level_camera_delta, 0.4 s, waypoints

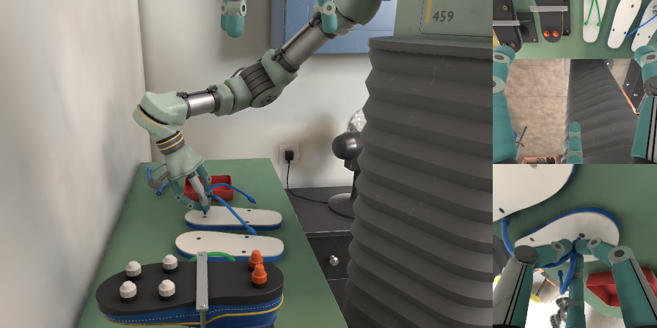R -101 426 856, 40 92 2, -41 16 90, 8, tips 0 -12 146, 9 4 145, -9 8 146. L 22 16 530, 0 100 0, -59 0 81, 142, tips 0 82 147, 71 -41 147, -71 -41 147. Base. Camera 1257, 0 36 93, 100 0 0

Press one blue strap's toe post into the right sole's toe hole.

R500508500499500498492t500513494i486492491m516488490 L501500500 B500500500
